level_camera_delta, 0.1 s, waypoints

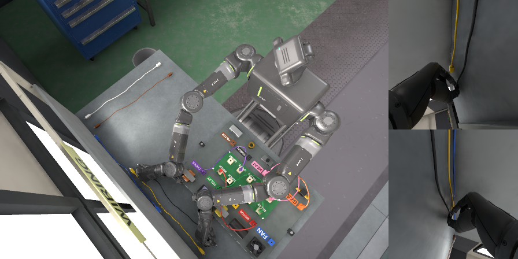R -277 1153 203, -57 61 55, -70 0 -72, 1, tips 15 34 124, 16 56 125, 7 44 66, -10 40 59, -21 40 53. L 67 1153 -128, 57 61 -54, 69 0 73, 2, tips 15 -33 124, 16 -57 126, 6 -44 66, -10 -40 58, -21 -40 53. Base. Camera 1169, -1 94 33, 100 1 0

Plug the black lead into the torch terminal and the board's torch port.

R512400494500500499499t502516495i503484493m500501497r500502498l500502498 L494400509500500500498t501493498i501508497m500499497r500498499l500499499 B500500500
